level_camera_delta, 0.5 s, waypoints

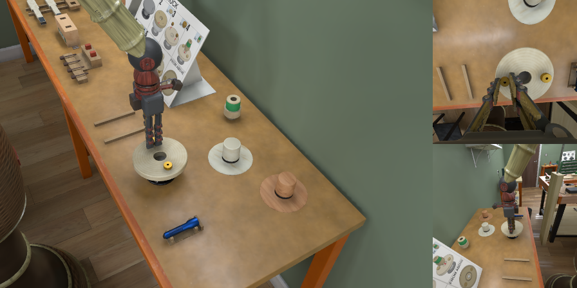R -139 844 842, 0 100 0, 48 0 -88, 22. Camera 1790, 4 71 70, 100 -5 0

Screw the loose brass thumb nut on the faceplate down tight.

R501499500500506500510
